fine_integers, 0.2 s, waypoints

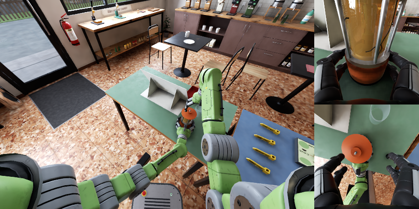R 547 -228 207, -1 0 -100, -28 -96 0, 104, tips 19 -60 147, 18 60 147, -18 60 147, -18 -60 147. L 571 -201 31, 93 -30 -21, -31 -95 0, 83, tips 18 51 147, 18 -49 147, -18 -50 147, -18 51 147. Base. Camera 110 2 770, 65 3 -76, 4 -100 0
54679,-22793,20704,31068,-4378,-79,10436,1887,-6029,14697,1842,6007,14677,-1842,6015,14691,-1842,-5997,14690,57059,-20062,3062,22744,-3560,18361,8330,1798,5070,14680,1842,-4860,14676,-1842,-4954,14665,-1842,5121,14656,0,0,0

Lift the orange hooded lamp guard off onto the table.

56384,-20963,19020,31218,-3709,-58,10432,1882,-6047,14693,1842,5951,14674,-1842,5956,14678,-1842,-5940,14686,57008,-20083,3027,22730,-3584,18339,6797,1835,2770,14503,1942,-881,13971,-1742,-869,13964,-1742,908,14049,-6,16,2
